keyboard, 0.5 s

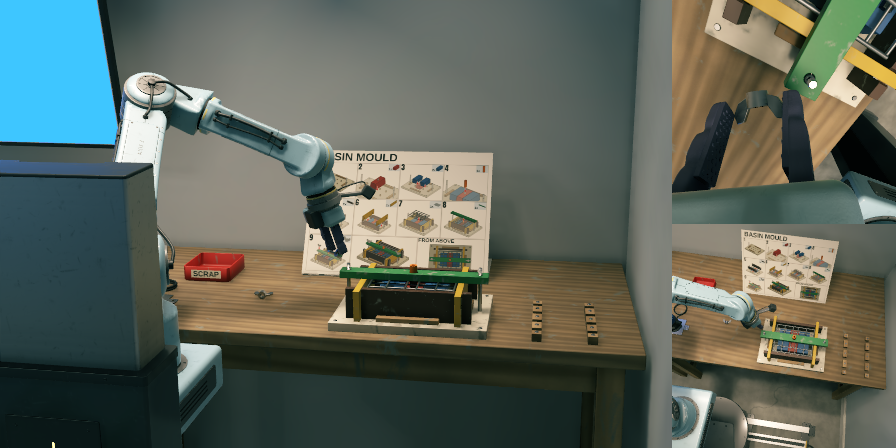R -1 499 1855, 31 95 2, 46 -13 -88, 40. Base. Camera 631, 0 24 97, 100 2 0

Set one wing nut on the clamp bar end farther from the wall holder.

> d12 r8 s8 k8 q4 j18 x10
